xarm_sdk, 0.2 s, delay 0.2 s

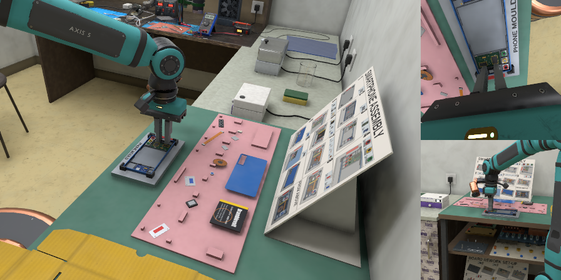R 438 357 33, 0 0 -100, -100 -2 0, 14. Camera 749 -311 523, -21 81 -55, 95 31 9
arm.set_servo_cartesian([438.4, 357.2, 33.0, -180.0, -0.2, -88.9])
arm.set_gripper_position(110)

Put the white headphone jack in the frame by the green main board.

arm.set_servo_cartesian([438.2, 357.6, 36.4, -180.0, -0.2, -88.9])
arm.set_gripper_position(141)
